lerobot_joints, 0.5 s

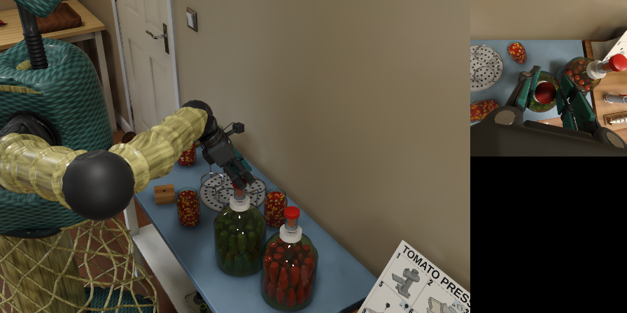R joints 117 37 71 134 72 65 81, 597 1 1083, 48 20 -86, 38 -92 0, 39. Torso joints 675. Camera 837 -1118 1911, -19 81 -56, 98 22 -2
{"j1.pos": 116.8, "j2.pos": 37.2, "j3.pos": 70.5, "j4.pos": 134.4, "j5.pos": 71.5, "j6.pos": 65.4, "j7.pos": 80.6, "grip.pos": 35, "t1.pos": 674.5}

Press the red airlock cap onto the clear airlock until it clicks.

{"j1.pos": 116.9, "j2.pos": 37.2, "j3.pos": 70.5, "j4.pos": 134.5, "j5.pos": 71.6, "j6.pos": 65.4, "j7.pos": 80.6, "grip.pos": 56, "t1.pos": 674.5}
